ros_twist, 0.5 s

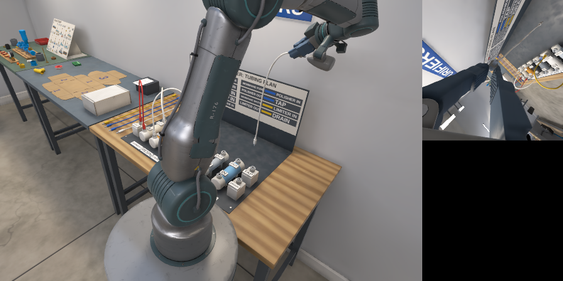R 564 204 495, 15 81 -57, -81 -23 -54, 9. Base. Camera -139 -369 727, 46 68 -57, 84 -53 4

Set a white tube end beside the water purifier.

twist: {linear: {x: -0.064, y: 0.231, z: -0.014}, angular: {x: -0.09, y: 0.29, z: 0.05}}
gripper: {position: 0.000}
cmd_vel: {linear: {x: 0.000, y: 0.000}, angular: {z: 0.000}}
